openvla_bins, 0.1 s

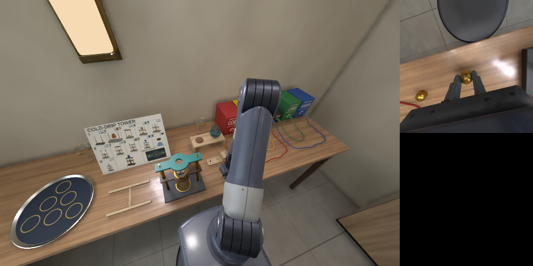R 164 253 813, 0 69 72, -94 24 -23, 27. Base. Camera 803, 0 -69 -72

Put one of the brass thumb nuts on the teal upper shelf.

121 118 115 128 120 119 35 128 128 128
